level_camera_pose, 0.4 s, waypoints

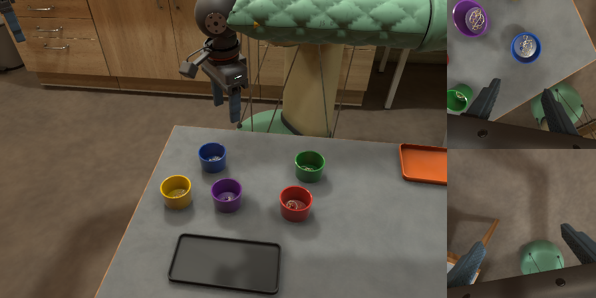R -539 380 887, 0 100 0, -50 0 87, 110. L -26 486 652, 0 100 0, -49 0 87, 60. Camera 634, -5 68 73, 100 7 0
R365595472500600500450500587110 L493621413500600500451500587060

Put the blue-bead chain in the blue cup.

done
